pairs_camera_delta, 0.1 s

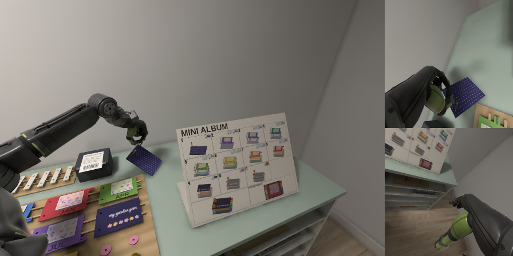R 429 260 237, 0 89 45, 23 -44 87, 96, tips 15 -12 123, 21 106 124, 4 106 125, -13 107 122, -28 104 102. L -215 63 685, 2 89 46, -43 42 -80, 0, tips 18 -39 105, 20 -50 107, 6 -45 63, -10 -42 56, -22 -42 51. Base. Head 33 27. Camera 1300, 0 -89 -46

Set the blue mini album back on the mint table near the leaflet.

R: position x=+0 y=+0 z=+0 rotation rx=+0.1 ry=+0.0 rz=+0.0 thumb thumb_x=+0 thumb_y=+0 thumb_z=+0 index index_x=+0 index_y=+0 index_z=+0 ring ring_x=+0 ring_y=+0 ring_z=+0 little little_x=+0 little_y=+0 little_z=+0 | L: position x=-15 y=+19 z=-36 rotation rx=-0.4 ry=+0.1 rz=-0.1 thumb thumb_x=+0 thumb_y=-4 thumb_z=-2 index index_x=+0 index_y=+4 index_z=-2 middle middle_x=+0 middle_y=+0 middle_z=+0 ring ring_x=+0 ring_y=-1 ring_z=-1 little little_x=+1 little_y=+0 little_z=+0 | base forward=+0 left=+0 turn_left=+0.0
